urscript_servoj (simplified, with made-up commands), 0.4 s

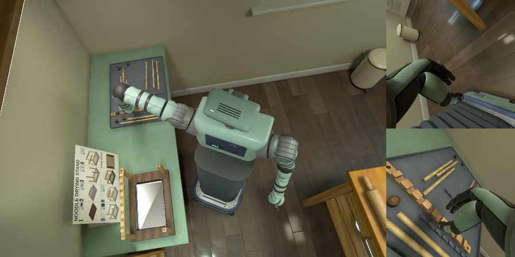R joints -4 105 -93 92 84 -26 163, -107 -686 891, 1 5 -100, -85 -52 -3, 30, tips 13 18 104, 17 60 105, 3 61 105. L joints -12 16 -10 46 38 -69 148, 39 353 556, 5 -40 -92, 79 -55 28, 30, tips 13 -18 104, 17 -61 105, 3 -60 105. Torso joints 369. Base. Camera 457 67 2300, -36 -21 -91, -37 93 -6
right: servoj([-0.0737, 1.8324, -1.6300, 1.6010, 1.4663, -0.4476, 2.8527])
right: rq_move(161)
right: set_thumb([0.013, 0.018, 0.104])
right: set_index([0.017, 0.060, 0.105])
right: set_middle([0.003, 0.061, 0.105])
left: servoj([-0.2125, 0.2856, -0.1663, 0.8087, 0.6636, -1.1966, 2.5908])
left: rq_move(160)
left: set_thumb([0.013, -0.018, 0.104])
left: set_index([0.017, -0.061, 0.105])
left: set_middle([0.003, -0.060, 0.105])
set_torso([0.369])
set_base([0.000, 0.000, 0.0000])

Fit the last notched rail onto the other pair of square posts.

right: servoj([-0.1159, 1.6750, -1.6430, 1.4318, 1.4117, -0.4077, 2.9425])
right: set_middle([0.003, 0.060, 0.105])
left: servoj([-0.2120, 0.2859, -0.1659, 0.8078, 0.6647, -1.1966, 2.5896])
left: rq_move(161)
